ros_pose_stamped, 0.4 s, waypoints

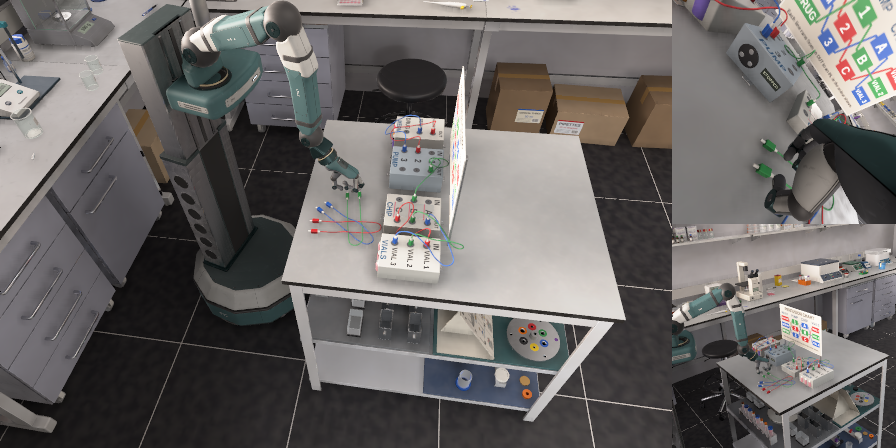R 536 -24 34, 2 -17 -99, 99 16 0, 13, tips 17 27 107, 17 67 108, 6 43 75. Base. Camera 1009 -1028 1173, -30 58 -76, 91 41 -5
pose: {position: {x: 0.5357, y: -0.0240, z: 0.0336}, orientation: {x: 0.644, y: 0.760, z: -0.057, w: 0.064}}
gripper: {position: 0.0131}
thumb: {thumb_x: 0.0169, thumb_y: 0.0270, thumb_z: 0.1066}
index: {index_x: 0.0173, index_y: 0.0671, index_z: 0.1075}
middle: {middle_x: 0.0063, middle_y: 0.0431, middle_z: 0.0746}
base: {forward: 0.0000, left: 0.0000, turn_left: 0.000}

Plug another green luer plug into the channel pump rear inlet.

pose: {position: {x: 0.5429, y: -0.0409, z: 0.0106}, orientation: {x: 0.657, y: 0.749, z: -0.059, w: 0.065}}
thumb: {thumb_x: 0.0168, thumb_y: 0.0263, thumb_z: 0.1065}
index: {index_x: 0.0171, index_y: 0.0669, index_z: 0.1077}
middle: {middle_x: 0.0063, middle_y: 0.0432, middle_z: 0.0747}
base: {forward: -0.0001, left: 0.0000, turn_left: 0.000}
